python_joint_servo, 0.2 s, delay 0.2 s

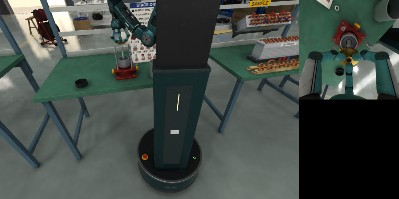R joints -64 20 114 -31 -104 -147, 307 340 1020, 1 -2 -100, -96 -27 -1, 18, tips 0 -18 135, 15 9 136, -14 8 136. Torso joints 768. Base. Camera -720 102 1328, 79 5 -62, 3 -100 -3
arm.servo_j([-1.124, 0.347, 1.994, -0.542, -1.808, -2.571])
arm.gripper.move(0.018)
arm.move_thumb(0.000, -0.018, 0.135)
arm.move_index(0.015, 0.009, 0.136)
arm.move_middle(-0.014, 0.008, 0.136)
torso.move(0.768)
base.move(0.000, 0.000, 0.000)

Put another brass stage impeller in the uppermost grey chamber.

arm.servo_j([-1.127, 0.285, 1.923, -0.531, -1.694, -2.500])
arm.gripper.move(0.004)
arm.move_thumb(0.000, -0.012, 0.132)
arm.move_index(0.006, 0.001, 0.129)
arm.move_middle(-0.006, 0.001, 0.130)
